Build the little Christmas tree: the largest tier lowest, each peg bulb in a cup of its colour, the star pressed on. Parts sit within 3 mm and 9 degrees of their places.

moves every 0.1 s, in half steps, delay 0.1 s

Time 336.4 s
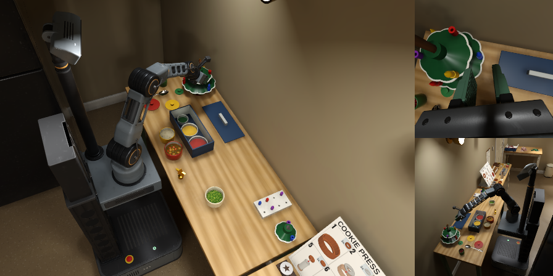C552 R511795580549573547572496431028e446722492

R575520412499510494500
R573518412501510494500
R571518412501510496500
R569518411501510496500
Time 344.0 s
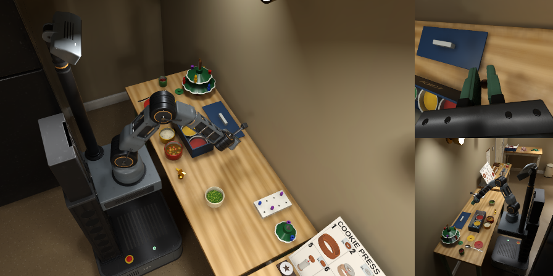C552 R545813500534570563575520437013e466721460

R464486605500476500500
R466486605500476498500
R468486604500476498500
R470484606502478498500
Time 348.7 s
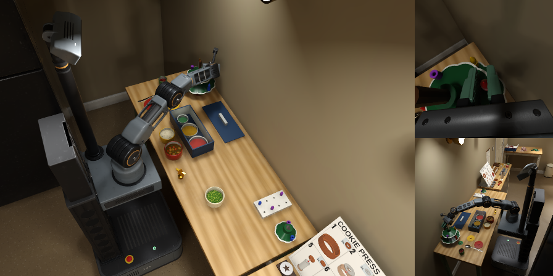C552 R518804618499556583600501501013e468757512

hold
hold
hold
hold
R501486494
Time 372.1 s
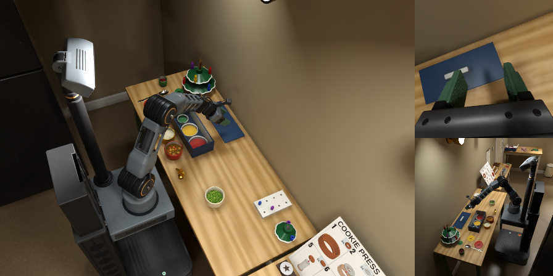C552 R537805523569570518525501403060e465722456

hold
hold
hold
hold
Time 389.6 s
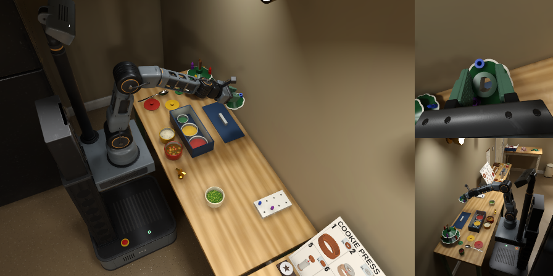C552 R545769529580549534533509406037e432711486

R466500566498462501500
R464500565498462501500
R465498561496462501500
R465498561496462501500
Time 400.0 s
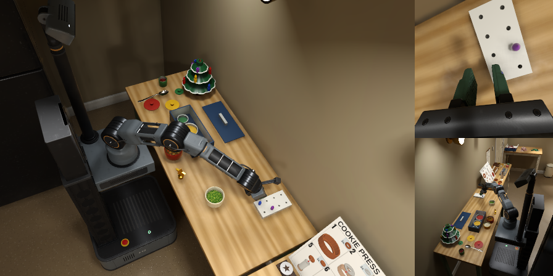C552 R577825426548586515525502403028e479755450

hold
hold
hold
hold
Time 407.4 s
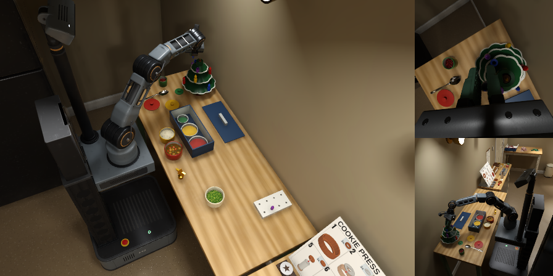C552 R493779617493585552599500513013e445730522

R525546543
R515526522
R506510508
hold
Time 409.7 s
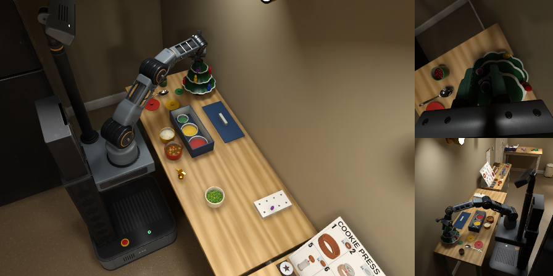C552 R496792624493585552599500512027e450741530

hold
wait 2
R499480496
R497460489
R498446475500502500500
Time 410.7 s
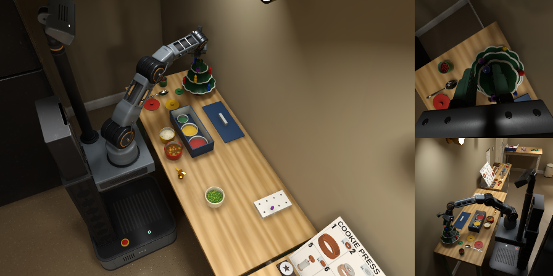C552 R497781617495585553600501509028e448733524

R565500419503522503500
R571506418503524503500
R574508415505526503500
R574508415505526503500
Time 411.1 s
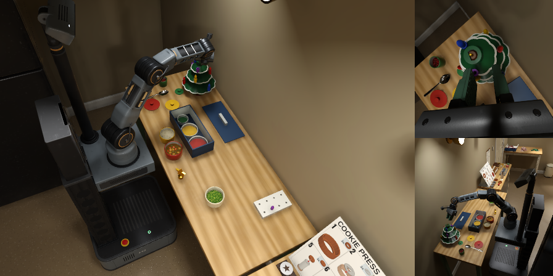C552 R509780600501583556600503494028e449726514

R572510414504526501500
R568510414504526501500
R567510411504528501500
R565510409504528499500
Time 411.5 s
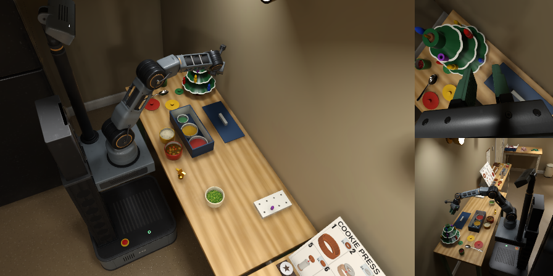C552 R524782582511581558597505475028e451724506

R565510409504526499500
R561512408502526499500
R562514406502526499500
R558514405502528499500
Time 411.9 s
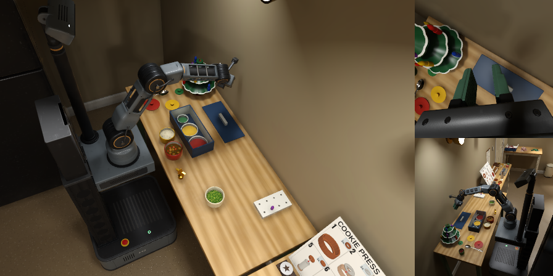C552 R538784563522579557590506457028e453722499

R556514402504528499500
R554514402502526499500
R553516402502526499500
R551516401503526497500
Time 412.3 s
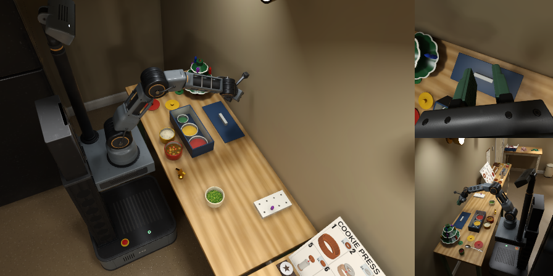C552 R549787543533577554580507441028e456722492

R547516398503528497500
R545518398501528496500
R543520399500526498500
R539520396500526498500
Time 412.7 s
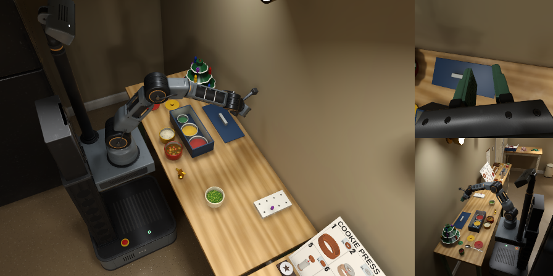C552 R560790522545575548567506426028e459723486

R538518394501526496500
R536520393501526496500
R535522395501526496500
R534522395501526496500
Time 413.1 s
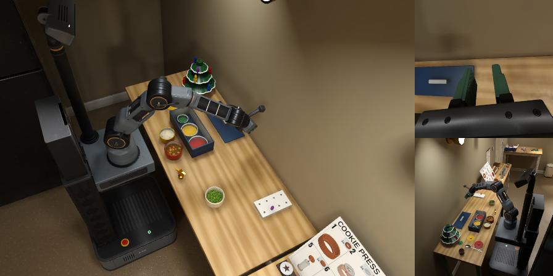C552 R567794500554574539553506415028e462726479

R532524394501526494500
R530526394499526494500
R528528392499526496500
R526526393499524496500
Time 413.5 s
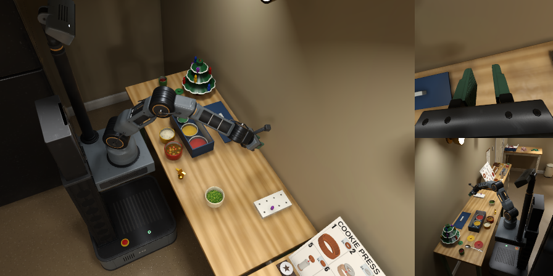C552 R574800478563572529537505407028e466729472

R524528393499524494500
R522530392498526493500
R522532392498526493500
R521532394498524493500
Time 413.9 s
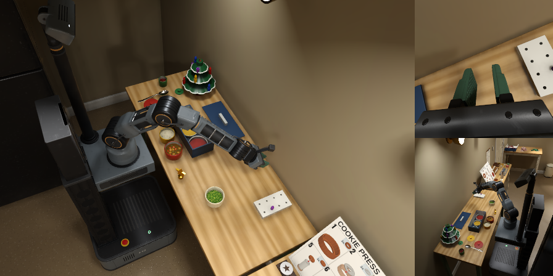C552 R579805455570569517520504402028e470735465

R520534392498524493500
R519536396498524493500
R522538400498522493500
R527542412498518493500
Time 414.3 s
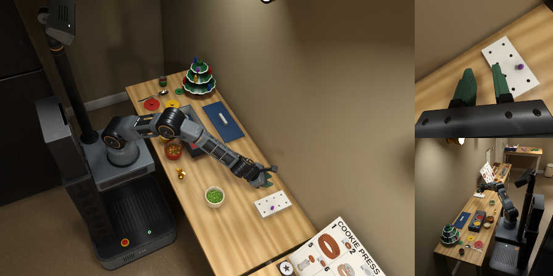C552 R583812433575566504503502400028e474743457

R534544426497514495500
R535542449497510497500
R533538467499506498500
R522524485
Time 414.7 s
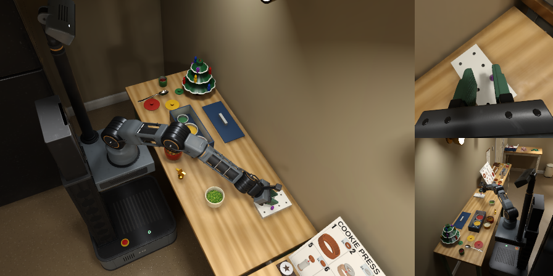C552 R590821417577564494492500400028e480757450

hold
R502498500498500500500
R500498502
R500500502
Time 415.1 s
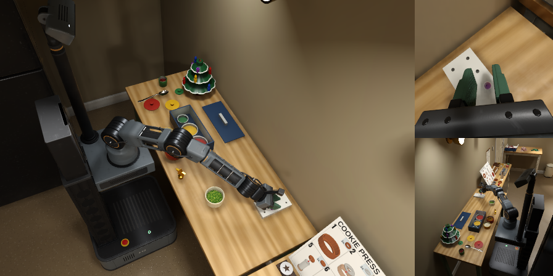C552 R593824415577563493491500400028e481762449

hold
R500502502
R500510500
R500522500
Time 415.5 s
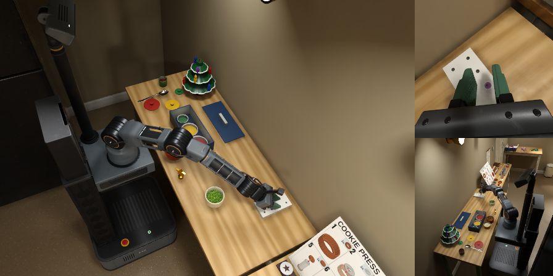C552 R593824415577563493491500400028e481762450

R500532500
R500534500
R500530500
R500524500
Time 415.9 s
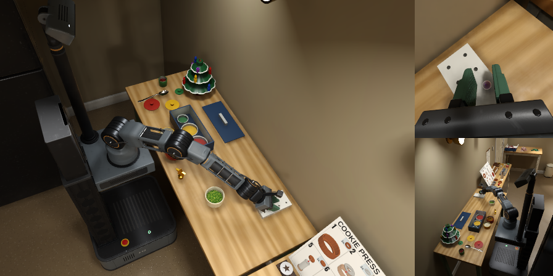C552 R593830415577563493491500400028e482766449

R500512500
R500504500
hold
R500500500500500500481
hold
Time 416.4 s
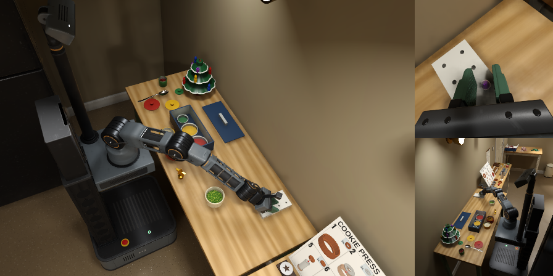C552 R593833415577563493491500400028e483768449

hold
hold
hold
hold
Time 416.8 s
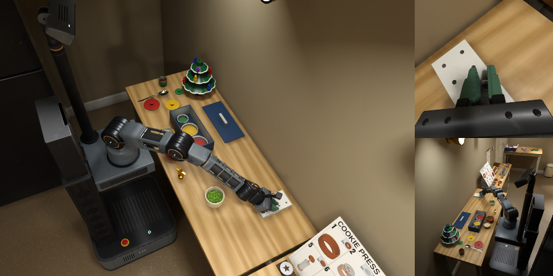C552 R593833415577563493491500400014e483768449

hold
R500500500500500500495
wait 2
R500486500
R500468502
R499454512502498500500
R495450528501496502500
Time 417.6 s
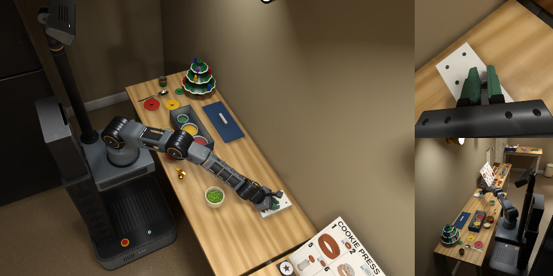C552 R593829416577563493491500400013e482766449

R490454549501494506500
R486458569502490507500
R479466588504486507500
R474474599504484509500
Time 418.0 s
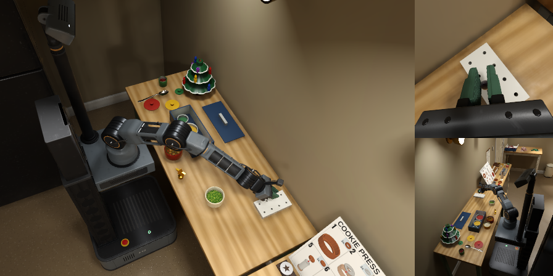C552 R590820427575566498497501400013e480755453

R473478605502484509500
R474480609502484507500
R472480608502482507500
R472480606501480506500
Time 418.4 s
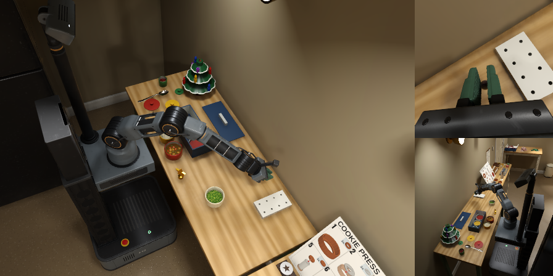C552 R585815449571570508508503400013e476744462

R470480606501480504500
R470482606501482504500
R468482606501482502500
R466482605501480502500
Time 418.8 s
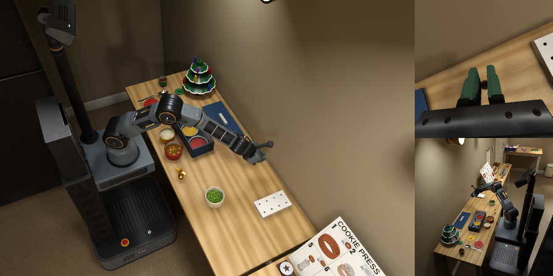C552 R579811471567572517521504402013e472736470

R466482605501480502500
R465482605500480502500
R463482604500480502500
R461482602500478500500
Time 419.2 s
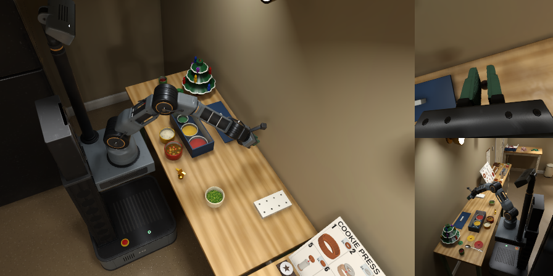C552 R571808493563573527535504406013e467730478

R461482602502478500500
R459482601502480500500
R457482603500478500500
R453482602500478498500
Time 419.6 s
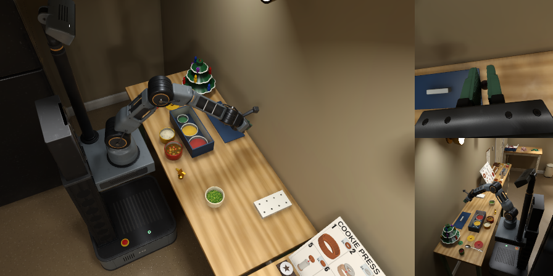C552 R563804514559572536548505413013e462726485

R453482600502478499500
R449482599502478499500
R450482597500478498500
R446482594500478498500
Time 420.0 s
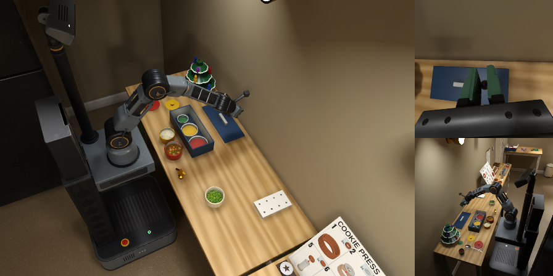C552 R553800535553571546562504421013e457723491

R444482596500478498500
R443482593502478499500
R441482593502476499500
R437480592503476497500
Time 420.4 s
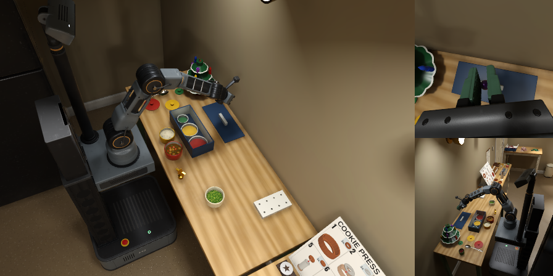C552 R541797555546570554573504432013e452721496

R435482589503478497500
R433480589503478497500
R434480587503476497500
R432480586503476497500
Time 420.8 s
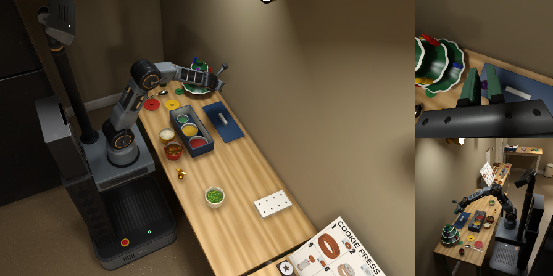C552 R528793573539568562583502445013e447719500

R428480584505476497500
R428480584505478497500
R430480578505478495500
R431480572503480495500
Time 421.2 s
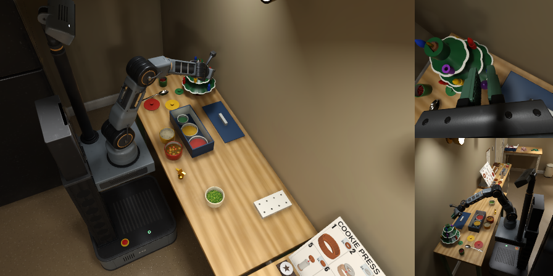C552 R513789591530566569591501459013e442719505

R440482560505482497500
R451484548504486499500
R473492528502492499500
hold
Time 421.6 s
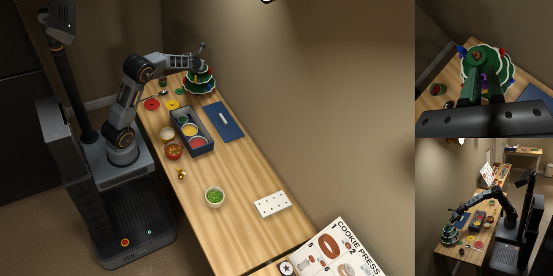C552 R501785603523563574595500470013e439719508

hold
hold
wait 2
R501502504
R502502509
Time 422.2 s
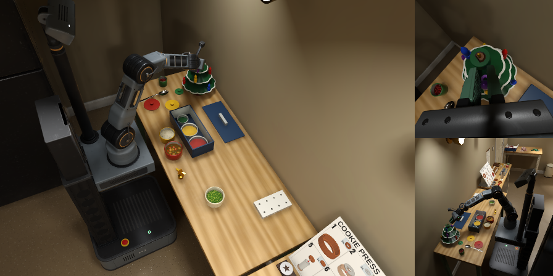C552 R501785603523563574596500471013e439719508

R501504513
R502504511
R502504511
R500504508
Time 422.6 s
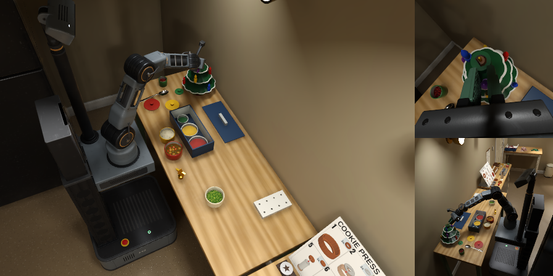C552 R501786605523563574596500470013e439720510

R499508504
R500510500
R500514500
R500514500
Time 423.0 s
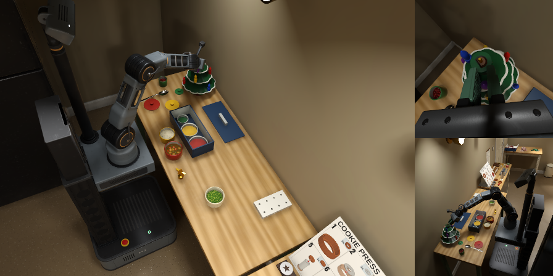C552 R501788606523563574596500471013e440720511

R500512500
R500508500
hold
R500502500
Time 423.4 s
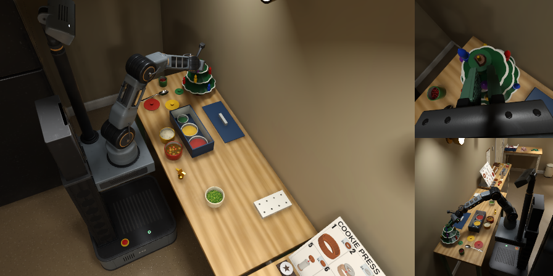C552 R501790606523563574596500471013e441721512

hold
hold
R500500500500500500515
hold
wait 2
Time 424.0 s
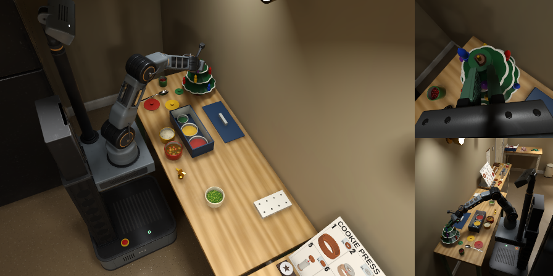C552 R501790606523563574596500471014e441721512

hold
hold
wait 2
R500488492498498500500
R500476482496496499540
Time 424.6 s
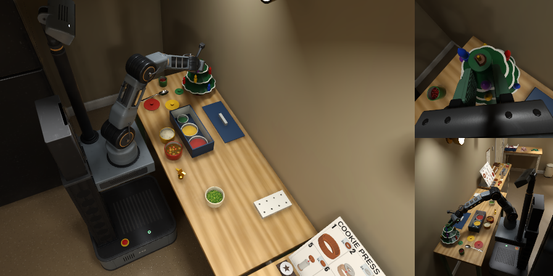C552 R501790606523563574596500471028e441721512

R501478463494494499540
R501492443492492500540
R501508420488490499540
R499518403486488497540
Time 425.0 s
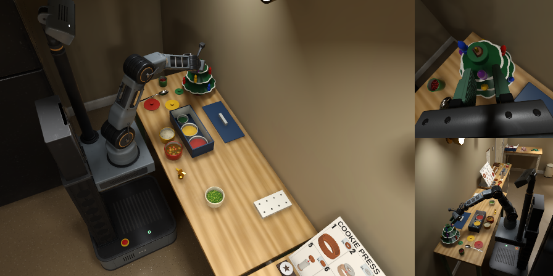C552 R501787599521566572597498475028e439718507

R499528395486488497539
R499530393488488499500
R498532390487488501500
R498530390489490502500
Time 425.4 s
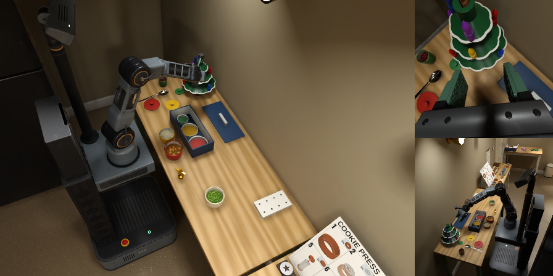C552 R501792578516572568598494483064e436714498

R498532388491492502500
R500530391493494502500
R500528391
R500528391496500501500
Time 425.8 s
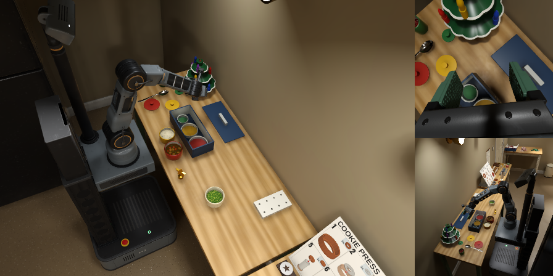C552 R501798555511576564599494489076e434712490

R498528390497502503500
R498528390499504504500
R497526392501506502500
R495524392501508502500
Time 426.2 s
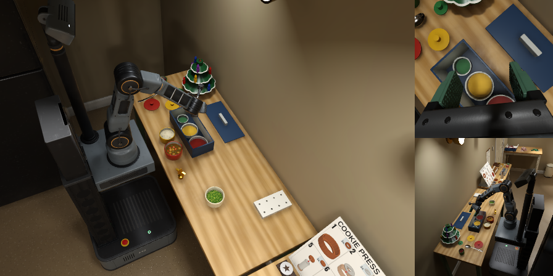C552 R500803533510577563599496488076e432711484

R491524391503510503500
R491526391503512503500
R489526392505514503500
R486524394508516502500
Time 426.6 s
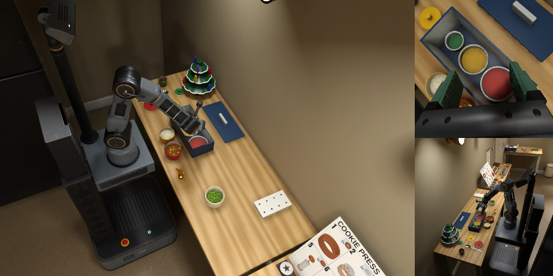C552 R498808510514575564598498482076e432710479

R483522393508520500500
R481524392508522500500
R478524396509522498500
R473524397511524498500
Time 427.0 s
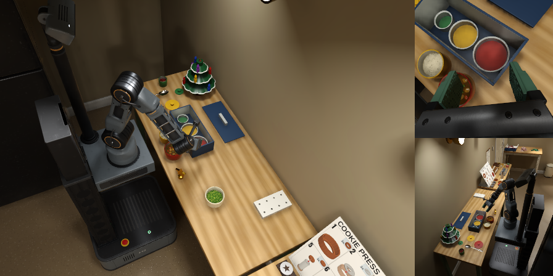C552 R495813488522571567595500469076e434711472

R471522400511524497500
R469522406512524495500
R471518423510520494500
R476516439507518496500
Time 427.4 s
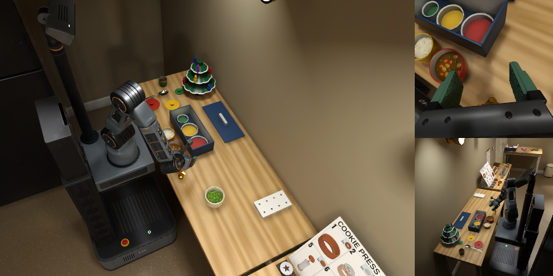C552 R489817468535565568589501454076e435713461

R486510466503510497500
hold
hold
hold
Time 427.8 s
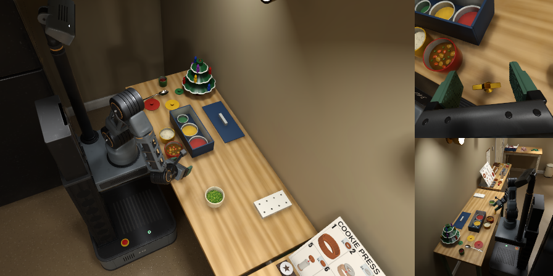C552 R485819460542561567585500447076e435715456

R500506500
R498516500
R498526501500502500500
R500532500
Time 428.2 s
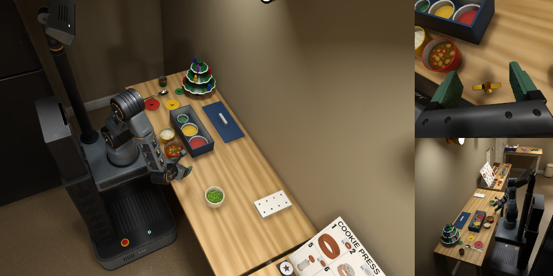C552 R485821460542562567585500447076e436715455

R500536502
R498536500
R498532500
R498526500
